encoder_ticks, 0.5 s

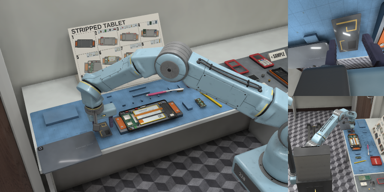R joints 43 64 2 60 -20 65 31, 554 -454 26, 0 0 -100, -100 0 0, 50. Torso joints 517. Base. Camera 740 480 877, -30 -74 -60, -92 39 -2
2541,2776,2068,2736,1821,2788,2400,50,517,0,0,2048

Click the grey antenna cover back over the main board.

2542,2781,2069,2738,1825,2777,2403,50,517,0,0,2048
